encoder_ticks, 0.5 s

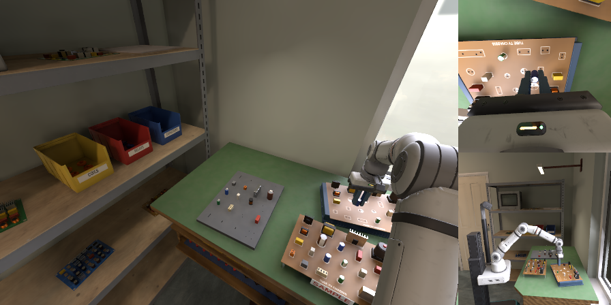R joints 13 40 79 0 61 -15, 671 -138 90, 0 0 -100, -3 100 0, 14. Torso joints 407. Base. Camera 9 176 659, 80 25 -54, 30 -96 0
2193,2500,2951,2051,2742,1879,14,407,0,0,2048

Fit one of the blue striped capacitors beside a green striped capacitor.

2218,2539,2916,2052,2733,1886,0,407,0,0,2048
